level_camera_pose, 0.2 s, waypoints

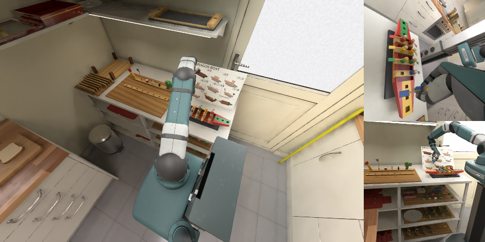R 41 677 695, -29 95 6, 26 14 -95, 5, tips 15 34 124, 15 63 125, 7 45 63. Base. Head -65 55. Camera 1671, 0 82 57, 100 0 0
R510669424471595506526514405005t500500500i500500500m500500500 B500500500 E500500

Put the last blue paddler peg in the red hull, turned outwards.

R510669424471595506526514405000t501508498i501493497 B454500497
